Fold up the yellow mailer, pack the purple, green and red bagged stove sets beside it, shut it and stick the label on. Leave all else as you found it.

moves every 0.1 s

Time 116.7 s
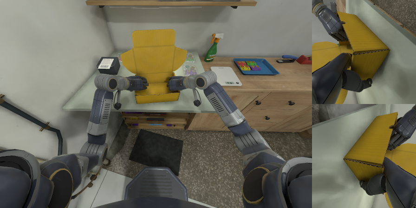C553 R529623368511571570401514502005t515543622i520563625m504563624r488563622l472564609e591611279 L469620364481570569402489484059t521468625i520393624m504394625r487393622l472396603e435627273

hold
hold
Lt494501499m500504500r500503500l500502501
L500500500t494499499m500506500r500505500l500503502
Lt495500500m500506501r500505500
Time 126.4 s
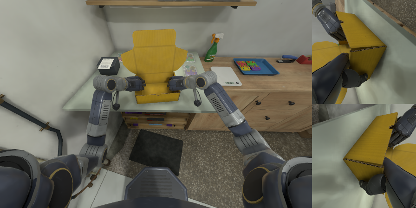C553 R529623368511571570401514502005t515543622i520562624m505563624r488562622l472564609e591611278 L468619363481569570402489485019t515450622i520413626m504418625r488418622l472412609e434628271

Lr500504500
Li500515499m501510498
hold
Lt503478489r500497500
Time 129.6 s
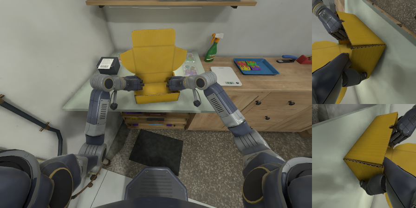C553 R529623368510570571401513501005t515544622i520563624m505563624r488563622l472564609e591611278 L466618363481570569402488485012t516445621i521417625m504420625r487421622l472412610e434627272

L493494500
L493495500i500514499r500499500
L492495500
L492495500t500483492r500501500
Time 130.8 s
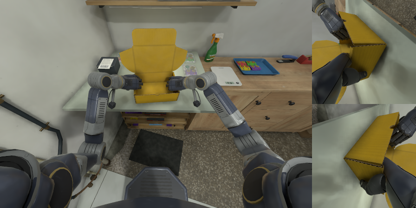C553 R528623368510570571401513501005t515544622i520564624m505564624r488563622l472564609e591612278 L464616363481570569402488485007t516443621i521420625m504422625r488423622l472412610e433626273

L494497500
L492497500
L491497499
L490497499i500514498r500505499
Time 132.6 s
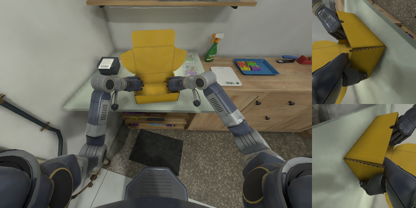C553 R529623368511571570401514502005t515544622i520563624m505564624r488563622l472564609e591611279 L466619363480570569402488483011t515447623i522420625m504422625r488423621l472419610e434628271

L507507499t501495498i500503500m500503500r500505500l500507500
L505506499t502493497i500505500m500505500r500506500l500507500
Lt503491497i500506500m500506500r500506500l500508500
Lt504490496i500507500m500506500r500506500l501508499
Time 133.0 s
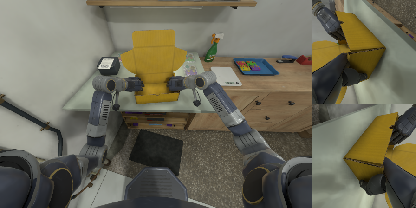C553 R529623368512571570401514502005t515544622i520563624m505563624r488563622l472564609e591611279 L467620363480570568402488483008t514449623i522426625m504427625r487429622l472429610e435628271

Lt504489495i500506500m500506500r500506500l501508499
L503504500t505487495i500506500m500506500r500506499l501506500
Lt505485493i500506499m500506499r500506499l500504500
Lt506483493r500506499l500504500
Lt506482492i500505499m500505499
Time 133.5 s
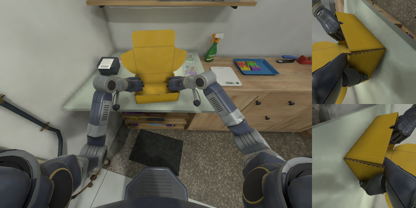C553 R529623368512571569401514502005t515544622i520563624m505563624r488563622l472564609e591611279 L468620363480570569402488484006t514451624i522430625m504430626r487432622l472435610e435628271

Lt506480491i499505499m500505498
Lt507479490i499506499m500505498r501505498l501503499
Lt507478490m500506498r501506498
Lt507477489
Lt507476488l501503499
Lt508475488i500507499m500506498
Lt508474487r501506498l501504500
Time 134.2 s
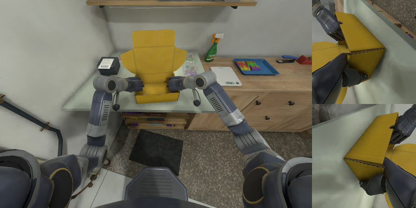C553 R529623368512571569401514502005t515544622i520563624m505563624r488563622l472564609e591611279 L467620363480570569402488484005t515450624i521431625m504431625r488433622l473435609e435628271

L501504499t506482492i500504500m500505499r500505499l500501500
L502506499t503483493i499508498r500503499l500499500
Rt503525487i500486496m499494498r500494498 L503510500t504474487i499514496m500508497r500504499
L504512501500501500500t506466481i499517494m500510496r500505499
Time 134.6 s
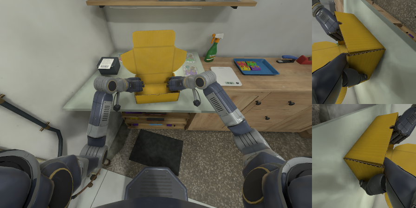C553 R529623368512571569401515502005t516543622i521563624m505563624r488563622l472564609e591611279 L468621363480570569402488483004t513451624i521432625m504432625r487433622l473434609e435628271

L505514501500502500500i499516495
L505515501m501509497l500501500
Lr501505498
hold
hold
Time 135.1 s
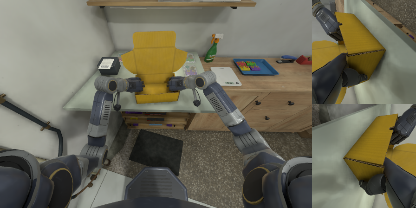C553 R529623369512571569401514502005t516543622i521562625m504563624r488562622l472564609e591611280 L468621364481570569402489484004t512452624i520433624m504433625r487434621l473435609e435628272

R501498501t502523488i499488496m500496499r500496498 L503508501t507468483i500513496m500507497r500504499
R502494500504502500500t501519491i499491497m500497499r500496499 L504504503501503501500t506473487i500511497m500506498r500503499l500499500
R505493496504506501500t500516492i499492497m500498499r500497499 L507503508502508501500t506476490i500509498m500505499
R505495490504509501500t500514494i500494498 L508503510501511501500t505479491i500508498m501504499r501502499
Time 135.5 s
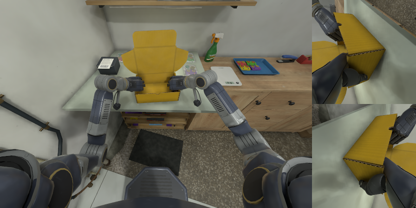C553 R530622367515571569401515506006t516542622i520562624m504563624r488562622l472564609e591611278 L470621364484570570401488489005t513452624i520432625m504433625r487434621l473434609e434627272

R502497491504507500500t499512495i500495499m500499500r500497499 L505503506501508500500t504481492i500508498
R499498496t499512495i500497499r500498499 L502503502501504500500t504482492i500507498r500502500l500501500
Rt498511495m500501500 Lt503483493r500501500
Rt498511496i500498499 Lt503484494m500504499
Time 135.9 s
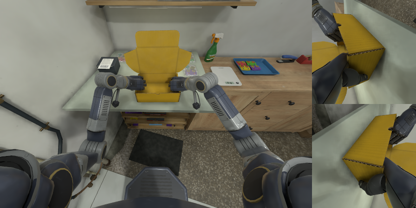C553 R532621365519570569402515513007t516541623i521562624m504563624r488562621l472564609e591613276 L471621366489570571401488496005t513452624i521432625m504432625r487434622l473435609e433626274

R498500499t498508497r500499500 Lt502488496i500505499m500503499
R498501499t499503499i500499500m500499500 L500505500t501496499i500502500m500501500
R498502499t500499500i500501500m500500501r500501500l500501500 L500506500t500501500i500499500m500499500r500499500l500499500
R498502499502500500500t500498500i500502500m500502500r500502500l500503500 L499507500t500501500i500498500m500498500r500497500l500497500
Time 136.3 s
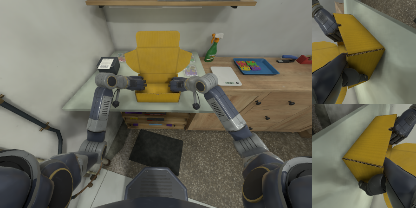C553 R532622365519570569402514512009t516540623i521563624m504563624r488562622l472564609e591614275 L471621366489570571401488496007t513454625i521432625m504432625r488433621l473435609e433626274

R498503499t500497500i500503500m500504500r500504500l500504500 L499507500t500505500i500496500m500496500r500496500l500496500
Rt500497500i500504500m500505500r500505500l500505500 L498507500t500504499i500495500m500495500r500495500l500495500
Rt500481501i500513501m500512501r500510500l500511500 Lt502518498i500488500m500489500r500489500l500489500
Rt499469500i500520501m500517501r500514500l500515500 Lt502529499i500481500m500483500r500483500l500482500
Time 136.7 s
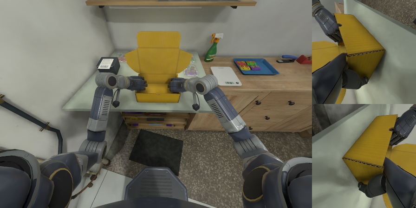C553 R532622365518569570402514512023t516532624i521569625m504570624r488569622l472571610e591614275 L471621366489571570401488496022t513461624i521424625m504425625r488426622l473427610e433626275

R498499500t499469499i500515501r500512500l501512500 L498505501t501528500i500482500m500483500r500483500l500483500
R499491500t499477497i500505500m500506500r500509500l501507500 L498497501i500491500m500492500r500492500l500493499
R499481500t499487498r500505500l500504500e505490509 L498486500t500507500i501500500m500500499r500500499l500501500
R498471499501500504500t500499500i500499500e506488509 L499473500503500496500i500505500m500505500r500505500l499502500
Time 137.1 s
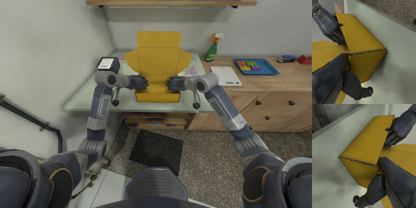C553 R531619365519569570402514513069t515499622i521583625m504583625r488582622l473585610e592612276 L471619366489570570401488496064t514488624i521409625m504411625r488412621l473413609e433625276

R499464498501500509500t500510502 L500463498501500491500i500506500m500506500
R506460494497501512500t500512502 L494459495496498489500i500506500
R515459491491503514500 L484459493491495489500i500505500r500501500
R530463486484508513500 L469464488484489489500i500503500
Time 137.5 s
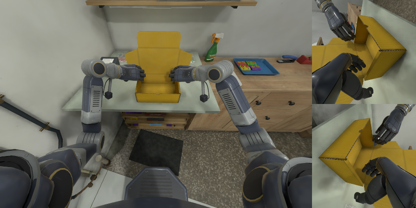C553 R534602363508575566401498514059t515509624i521583626m504583625r488583622l473586610e595607279 L468602365497575566400502493058t515489624i521416625m504417625r488416622l472414609e431619283

R543470482478514513500 L456470483477482489500
R551479478477523513500e520483494 L449478480476474488500
R554486478478531513500e520489488 L446485481477468488500
R554490483480535514500e516494486 L446490486480466487500e478490500
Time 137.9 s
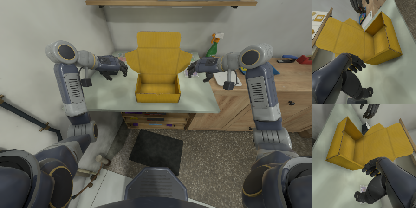C553 R555593353507593536413488547058t515510624i521583626m504583625r488583622l473586610e603600277 L448593356495593536411512455057t515489624i521417625m504417625r488416622l472414609e424612289

R553493492483536516500e512497488 L446494494482465485500e467489493
R551497503487537517500e508498490 L447497505486463484500e469490491
R547499510490535515500 L452499513489465485500e482493495
R529500508494522509500 L472500510494478491500
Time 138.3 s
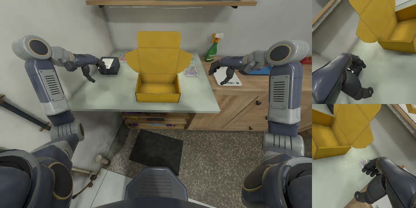C553 R576591353496599514453486587058t515510624i521583626m504583625r488583622l473586610e607599273 L426592356505599513450514414057t515489624i521417625m504417625r488416622l472414609e413607286

R510500503 L491500503499492497500
hold
hold
hold
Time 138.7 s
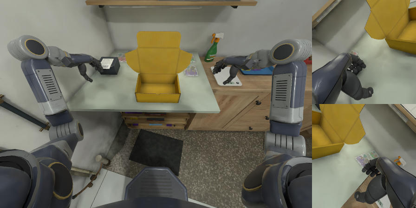C553 R579592354494599512460486591058t515510624i521583626m504583625r488583622l473586610e607599272 L423592357507599513457514411057t515489624i521417625m504417625r488416622l472414609e412608286

hold
hold
R500499498
hold
hold
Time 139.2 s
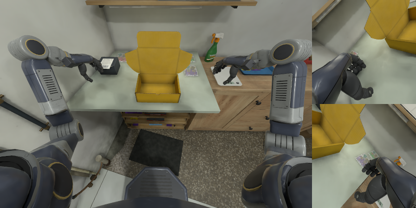C553 R579591354495599513459486590058t515510624i521583626m504583625r488583622l473586610e607599272 L423592357507599513457514411057t515489624i521417625m504417625r488416622l472414609e413608286

hold
B503500500
B511500500
B521500500
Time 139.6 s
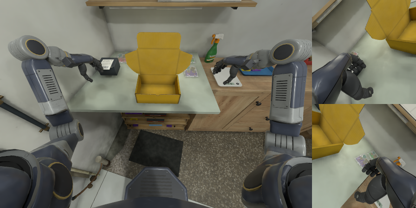C553 R579591354495599513460486590058t515510624i521583626m504583625r488583622l473586610e607599273 L423591358507599513457515411057t515489624i521417625m504417625r488416622l472414609e413608286

B532500501
B541501501
B547501500
B553500502
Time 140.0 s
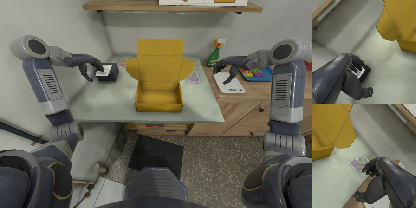C552 R581589356496599514459486590058t515510624i521583626m504583625r488583622l473586610e613600275 L425592359508599514457516411057t515489624i521417625m504417625r488416622l472414609e418608288

B556499506
B554497505
B546498499
B537498494
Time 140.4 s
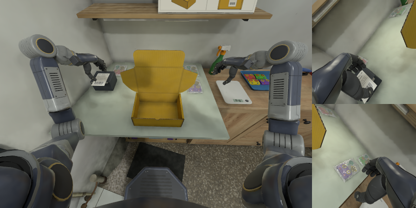C552 R580593360493599513460485591058t515510624i521583626m504583625r488583622l473586610e604601280 L425591363505599513456514411057t515489624i521417625m504417625r488416622l472414609e411608293

R486499505500500499500 B525501496
R486501508 B514503499
hold
hold
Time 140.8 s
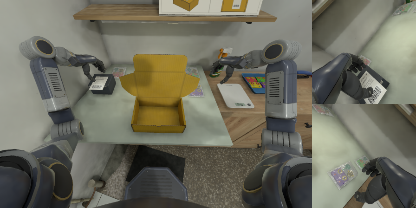C552 R579593360495599512460487591058t515510624i521583626m504583625r488583622l473586610e607600282 L424594364507599512457514411057t515489624i521417625m504417625r488416622l472414609e415608294

hold
hold
hold
hold
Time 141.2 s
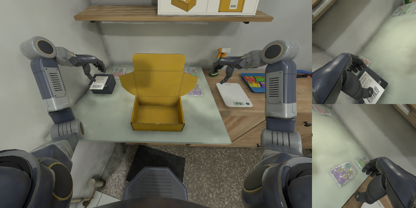C552 R579593361495599513460486591058t515510624i521583626m504583625r488583622l473586610e606600283 L423593365507599513457514411057t515489624i521417625m504417625r488416622l472414609e414609296

hold
hold
hold
hold
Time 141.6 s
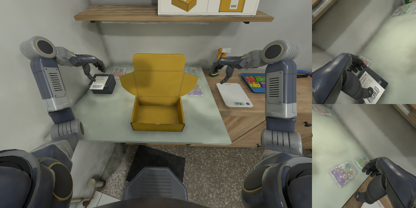C552 R579593361495599513460486591058t515510624i521583626m504583625r488583622l473586610e606600283 L424593365506599513457515411057t515489624i521417625m504417625r488416622l472414609e413609296

R486516516496513499500t500494500i500507500m500506500r500507500l500503500 L500503502
R471529529493526499500t500492500i500509500m500508500r500509500l500505499
R464533535492530499500r500507500 L499502503500500500500
R467533534493529499500l500504499
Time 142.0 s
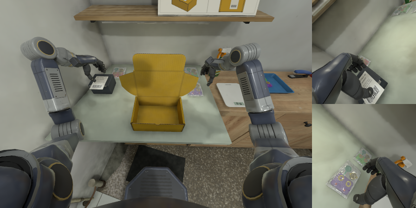C552 R567604371499600503493497600073t515503624i521591626m504591625r488592622l473589609e600601290 L424594365506599513457514411057t515489624i521417625m504417625r488416622l472414609e414609295

R476539525495522499500
R486543516497513500500
R495529508499506500500 L500500502
R499511504
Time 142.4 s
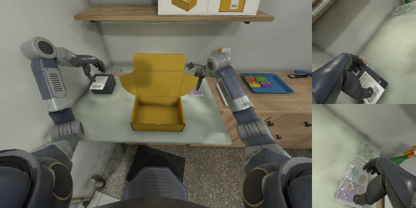C552 R562617376500600500511500599074t515502624i521591626m504591625r488592622l472593608e592604294 L424593364506599513457514411057t515489624i521417625m504417625r488416622l472414609e414609295

hold
hold
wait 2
R500502504
R501503505e508500493
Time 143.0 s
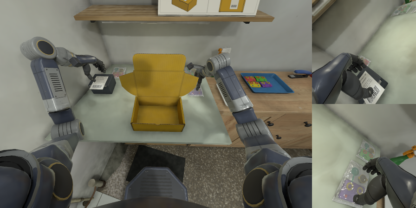C552 R562617376500600500511500599074t515502624i521591626m504591625r488592622l472593608e592604294 L424593365506599513457514411057t515489624i521417625m504417625r488416622l472414609e414609295

R501503505
hold
hold
R500504504t500502500m500499500l500498501
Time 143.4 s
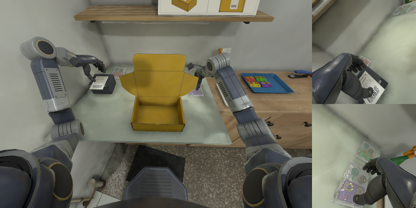C552 R562618377500600500511500599074t515502624i521591626m504591625r488592622l472593608e593604294 L424593365506599513457514411057t515489624i521417625m504417625r488416622l472414609e414609295

R499516506t500506500i500496500m500495500r500495500l500491501
R499527508l500492501
R499526507t500505500i500496500m500495500l500494500
R499518504t500505500i500496500m500495500r500495500l500495500
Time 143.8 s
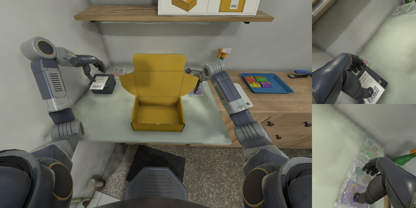C552 R562626379500600500511500599064t515508624i521587626m504585625r488587622l473584609e591607293 L424593365506599513457514411057t515489624i521417625m504417625r488416622l472414609e414609295

R500510503t500505500i500496500m500495500l500494500
Rt501505500i500496500m500495500r500495500l500494500
Rt501505500i500495500m500495500r500495500l500494500
Rm500495500r500495500l500494500
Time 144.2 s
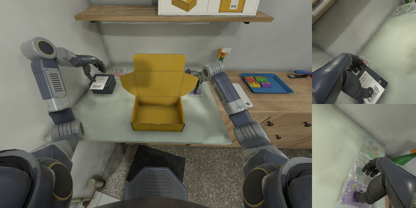C552 R562627379500600500511500599057t514510624i521583626m504580625r488581622l473576609e591607293 L424594365506599513457514411057t515489624i521417625m504417625r488416622l472414609e414609296

R500506502t501506500i500495500m500495500r500495500l500494500
Ri500495500m500496500r500495500l500495500
Rt501506500i500495500m500496500r500495500l500495500
Ri500495500m500496500r500495500l500495500
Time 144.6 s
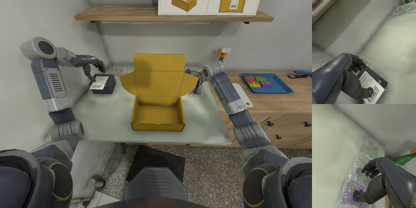C552 R562627379500600500511500599052t514511624i521579626m504576625r488576622l473569609e591608293 L424593365506599513457514411057t515489624i521417625m504417625r488416622l472414609e414609296

Rt501506500i500495500m500496500r500494500l500495500
Rt501506500i500494500m500495500r500494500l500495500
Rt501507500r500494500l500495500
Ri500494500m500495500r500494499l500495500
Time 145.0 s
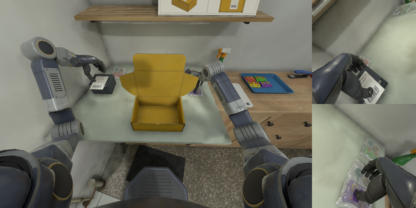C552 R562627379500600501511499599046t515513624i521575626m504572625r488570622l473562609e591608293 L424593365506599513457514411057t515489624i521417625m504417625r488416622l472414609e414609296

Rt500507500i500494499m500495500r500494499l500495500
Rt500502500i500493499m500495500r500494500l500495500
Rm500494500r500495500l500495500
Ri500495500m500494500r500495500l500495500
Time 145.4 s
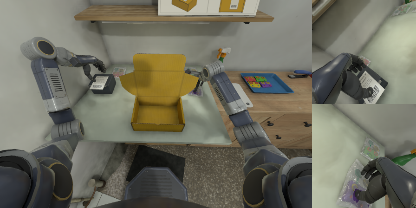C552 R562627379500600501511499599042t515513624i521571625m504568626r488563622l472556609e591608293 L424593365506599513457514411057t515489624i521417625m504417625r488416622l472414609e414609296

Ri500495500m500494500r500494500l500495500
Ri500495500m500494499r500495500l500495500
Ri500494500m500493499r500494500l500495500
Ri500493499m500493499r500494500l500497500
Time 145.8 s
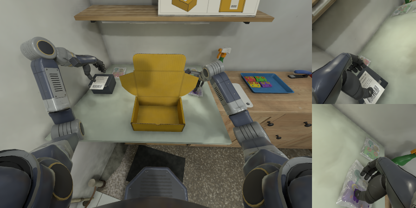C552 R562627379500600501511499599038t515513624i521568626m504563626r488556622l472550609e591608293 L424593365506599513457514411057t515489624i521417625m504417625r488416622l472414609e414609296

Ri500493499r500494500
Ri500493499m500494499r500494499
Ri500494500m500494500r500494499
Ri500494500m501494500r500495499
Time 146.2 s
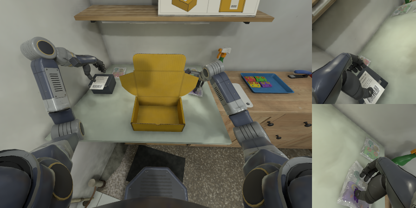C552 R562627379500600501511499599032t515514624i521563626m503558626r487550622l472549609e591608293 L424593365506599513457514411057t515489624i521417625m504417625r488416622l472414609e414609296

Ri500493499m501493499
Ri500492499m500493499
Ri500492499m500493499
Ri500493499m500495499
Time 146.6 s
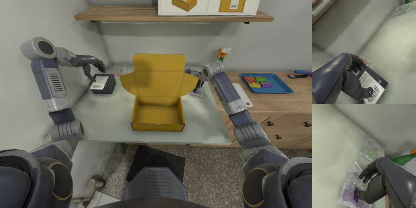C552 R562627379500600501511499599027t516514624i521557626m504553626r487548621l472549609e591608293 L424593365506599513457514411057t515489624i521417625m504417625r488416622l472414609e414609296

Ri500492499m500499499
Ri500493499r500499500
Ri499492498
Rt500517498i499493497m501495498
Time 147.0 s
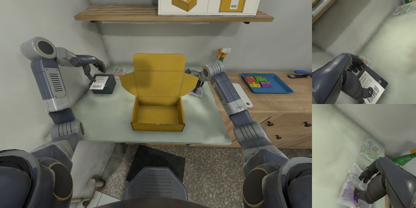C552 R562627379500600501511499599023t515514624i521552626m504553626r487547622l472549609e591608293 L424593365506599513457514411057t515489624i521417625m504417625r488416622l472414609e414609296

Rt501531494i498488494m501492496
Rt503541488i498483492m501489495
Rt503537487i498483492m501489495
Rt503531487i498482492m501489495
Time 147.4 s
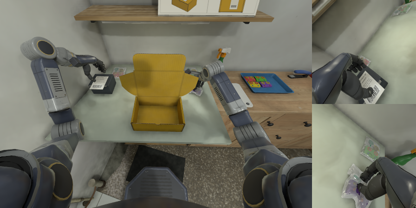C552 R562627379500600500511500599002t516532622i521548625m506549625r487547622l472549609e591608293 L424593365506599513457514411057t515489624i521417625m504417625r488416622l472414609e414609296

Rt503529488m500488495
Rt503530488i497481490
Rt503531487
Rt503532487
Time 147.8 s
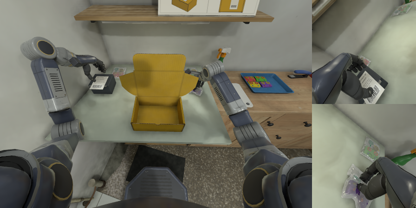C552 R562627379500600500511500599001t516531623i521548625m505547625r487547621l472549609e591608293 L424593365506599513457514411057t515489624i521417625m504417625r488416622l472414609e414609296

hold
Rt503532486
hold
hold
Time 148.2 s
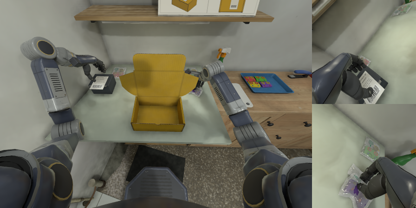C552 R562627379501600500511500599000t517532623i521548625m505546625r487547621l472549609e591608293 L424593365506599513457514411057t515489624i521417625m504417625r488416622l472414609e414609296

hold
hold
hold
hold
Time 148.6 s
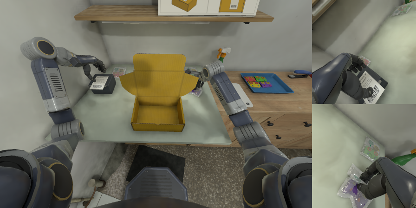C552 R562627379500600500511500599000t517532623i521548625m505546624r487547621l472549609e591608293 L424593365506599513457514411057t515489624i521417625m504417625r488416622l472414609e414609296

hold
hold
hold
hold
